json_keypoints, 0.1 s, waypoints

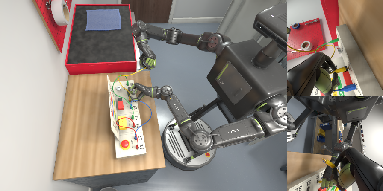R 411 -291 179, 45 46 -76, -61 79 12, 0, tips 18 37 106, 19 55 107, 6 45 62, -10 43 56, -22 42 51. L 543 -203 87, 91 10 -39, -16 98 -11, 0, tips 17 -36 106, 19 -55 108, 7 -45 63, -10 -43 56, -22 -42 50. Base. Camera 674 269 901, -23 -47 -85, -93 35 6
{"right": {"points": [356.7, -346.1, 270.0, 417.2, -298.6, 177.4, 405.1, -282.8, 179.7], "thumb": [18.1, 37.1, 105.9], "index": [18.9, 55.1, 107.4], "middle": [6.4, 45.3, 62.4], "ring": [-10.0, 43.4, 55.8], "little": [-21.7, 41.7, 51.0]}, "left": {"points": [433.7, -215.5, 133.7, 541.9, -193.2, 85.6, 545.0, -212.9, 87.8], "thumb": [16.7, -36.2, 105.7], "index": [18.9, -54.7, 107.7], "middle": [6.7, -44.5, 62.9], "ring": [-9.9, -43.1, 55.5], "little": [-21.8, -42.0, 50.4]}, "base": [0.0, 0.0, 0.000]}

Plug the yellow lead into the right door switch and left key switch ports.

{"right": {"points": [356.9, -346.4, 270.0, 417.7, -299.2, 177.4, 405.1, -282.7, 179.8], "thumb": [18.6, 41.5, 104.0], "index": [19.8, 50.2, 104.8], "middle": [6.4, 45.4, 62.4], "ring": [-10.4, 43.0, 55.7], "little": [-21.1, 41.0, 51.2]}, "left": {"points": [434.0, -215.0, 128.5, 542.0, -192.6, 80.2, 545.2, -212.2, 82.4], "thumb": [18.7, -47.2, 100.7], "index": [20.9, -43.7, 101.7], "middle": [6.7, -44.5, 63.9], "ring": [-9.9, -43.2, 56.5], "little": [-21.1, -41.0, 51.2]}, "base": [-0.3, -0.5, 0.000]}
